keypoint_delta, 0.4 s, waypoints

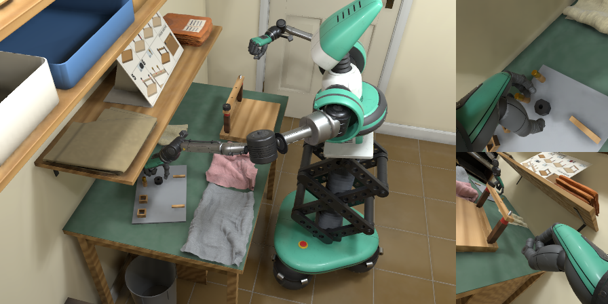R 132 1123 1913, -40 86 -32, -68 -51 -53, 0, tips 35 65 102, 20 42 64, 5 40 64, -10 38 59, -22 37 55. L -273 1232 1215, 0 100 0, 94 0 -34, 52, tips 15 -13 124, 24 -80 125, 6 -80 126, -10 -40 66, -22 -39 59. Base. Camera 1286, 0 67 74, 100 0 0

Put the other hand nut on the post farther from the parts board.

R500500500t500500501i500500500m500500500r500499500l500500500 L497529501498499494504500507t500500500i500500500m499500500r500499500l500500500 B500500500
